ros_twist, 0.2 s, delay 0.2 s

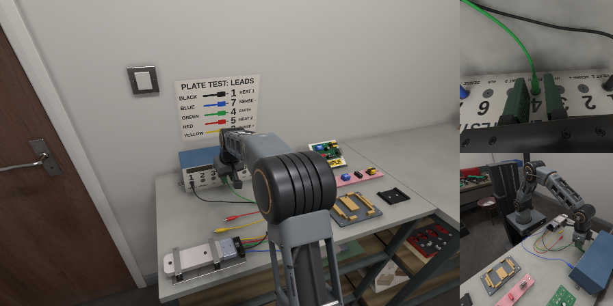R 597 18 81, 23 4 -97, -21 98 -1, 22. Base. Camera 26 146 586, 80 -19 -56, -24 -97 0

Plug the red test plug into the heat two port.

twist: {linear: {x: -0.106, y: 0.006, z: 0.008}, angular: {x: 0.00, y: -0.02, z: 1.29}}
gripper: {position: 0.022}
cmd_vel: {linear: {x: 0.000, y: 0.000}, angular: {z: 0.00}}
